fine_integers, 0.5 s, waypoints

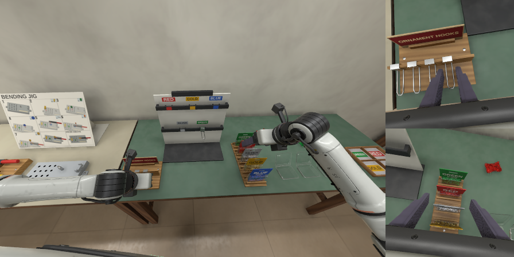R 539 -225 911, 50 8 -86, 17 -99 0, 93. L 370 246 804, 44 8 -90, 17 -99 -1, 28. Base. Head 7 45. Camera 151 10 1357, 71 8 -70, 12 -99 0
53912,-22474,91124,-29817,-2489,-8029,9300,36968,24566,80364,-30025,-2460,-7038,2774,0,0,0,1168,7786

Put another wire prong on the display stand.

53911,-22480,91125,-29818,-2489,-8029,9300,36977,24543,80769,-30032,-2460,-7039,1182,-1,0,3,1162,7786
